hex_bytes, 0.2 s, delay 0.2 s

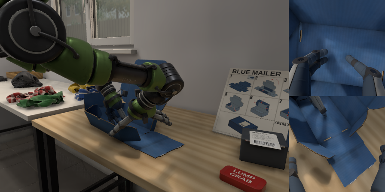R -10 265 679, -3 80 59, 96 -15 25, 126, tips 0 -103 127, 12 101 130, -12 103 129. L -110 308 861, 18 95 25, 69 6 -72, 44, tips 0 31 145, 12 -31 146, -12 -30 147. Base. Camera 330, 0 21 98, 100 -1 0

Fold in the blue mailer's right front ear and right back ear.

89C9418C888F85977F0008008008008008008008008008008008008008008008008E3800800800800800800800800800800800800
